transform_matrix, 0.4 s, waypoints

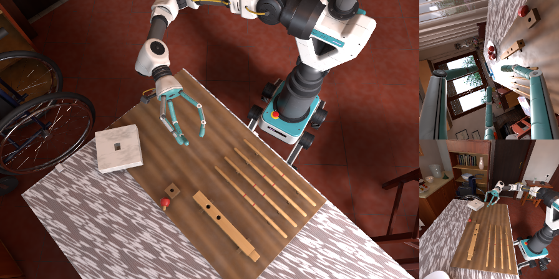R 619 -207 228, 55 80 -23, -68 28 -67, 63, tips 0 -38 200, 33 19 199, -33 19 200. Base. Camera 875 24 1083, -31 -19 -93, -53 85 0
matrix: 0.477 -0.684 0.552 0.619 -0.528 0.279 0.802 -0.207 -0.703 -0.674 -0.229 0.228; gripper: 0.063; thumb: 0.000 -0.038 0.200; index: 0.033 0.019 0.199; middle: -0.033 0.019 0.200
base: 0.000 0.000 0.000

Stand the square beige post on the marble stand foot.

matrix: 0.211 -0.931 0.299 0.701 -0.506 0.158 0.848 -0.102 -0.837 -0.330 -0.437 0.159; index: 0.033 0.019 0.200
